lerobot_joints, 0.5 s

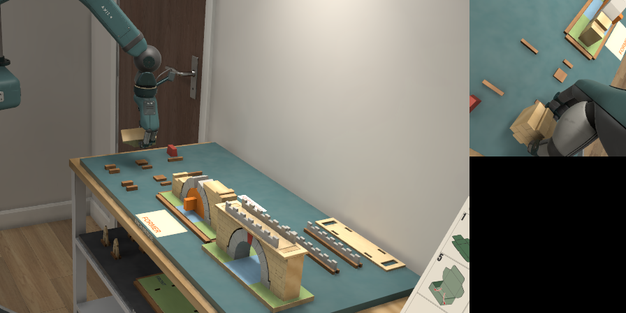R joints -74 49 90 43 80, 180 531 109, -61 4 -79, 79 -11 -61, 35, tips 15 19 124, 22 69 126, 4 69 126. Torso joints 731. Base. Camera 1847 -206 732, -79 50 -35, 51 86 7
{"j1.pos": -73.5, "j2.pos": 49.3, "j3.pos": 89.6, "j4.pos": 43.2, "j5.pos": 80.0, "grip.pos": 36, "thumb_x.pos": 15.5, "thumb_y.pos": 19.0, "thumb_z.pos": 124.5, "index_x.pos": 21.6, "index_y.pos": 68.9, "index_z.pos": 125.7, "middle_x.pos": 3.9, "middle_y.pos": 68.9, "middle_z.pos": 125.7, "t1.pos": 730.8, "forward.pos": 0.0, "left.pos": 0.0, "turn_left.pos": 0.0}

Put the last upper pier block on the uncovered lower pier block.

{"j1.pos": -73.9, "j2.pos": 43.7, "j3.pos": 98.2, "j4.pos": 26.9, "j5.pos": 47.7, "grip.pos": 21, "thumb_x.pos": 16.3, "thumb_y.pos": 33.9, "thumb_z.pos": 121.6, "index_x.pos": 21.1, "index_y.pos": 59.5, "index_z.pos": 123.6, "middle_x.pos": 4.1, "middle_y.pos": 62.5, "middle_z.pos": 123.8, "t1.pos": 730.8, "forward.pos": 0.1, "left.pos": 0.0, "turn_left.pos": 0.0}
